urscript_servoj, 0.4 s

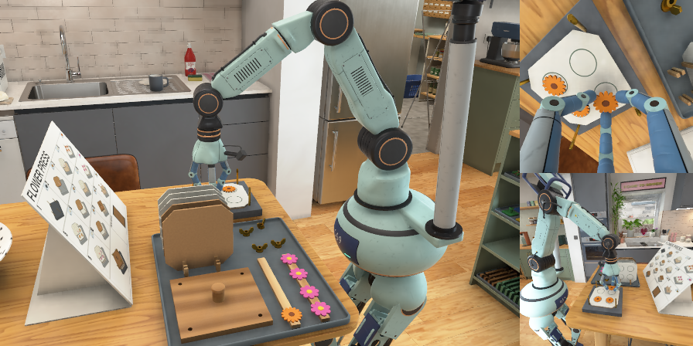R joints 8 18 104 1 52 -33, 459 -63 1017, -1 0 -100, 91 42 -1, 33, tips 0 -25 146, 20 12 146, -21 11 146. Torso joints 287. Base. Camera 654 996 1545, -28 -87 -40, -96 29 2
servoj([0.1347, 0.3159, 1.8103, 0.0202, 0.9004, -0.5813])
rq_move(196)
set_thumb([0.000, -0.025, 0.146])
set_index([0.020, 0.012, 0.146])
set_middle([-0.021, 0.011, 0.146])
set_torso([0.287])
set_base([0.000, 0.000, 0.0000])

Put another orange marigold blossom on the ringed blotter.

servoj([0.1344, 0.3456, 1.8313, 0.0213, 0.8468, -0.5823])
rq_move(221)
set_thumb([0.000, -0.025, 0.145])
set_middle([-0.020, 0.011, 0.146])
set_base([0.000, 0.000, 0.0002])
